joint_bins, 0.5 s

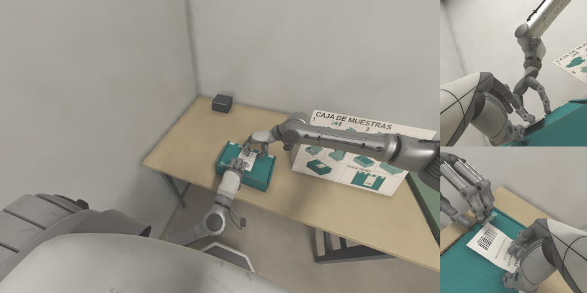R joints 73 42 -83 105 90 -40 -11, 569 17 876, -8 3 -100, 9 100 2, 35, tips 14 25 134, 25 76 136, 7 76 135, -11 77 131. L joints -10 18 -48 113 -95 -44 97, 463 51 897, 88 -8 -47, -47 -1 -88, 30, tips 15 -27 134, 25 -74 136, 6 -74 136, -12 -74 132. Torso joints 725. Base. Camera 124 26 1421, 61 22 -76, 33 -94 0

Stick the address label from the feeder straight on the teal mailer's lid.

137 134 128 139 134 125 131 98 128 128 128 128 128 128 128 128 128 128 128 128 107 132 119 161 129 128 104 73 128 128 128 128 128 128 128 128 128 128 128 128 127 128 128 128
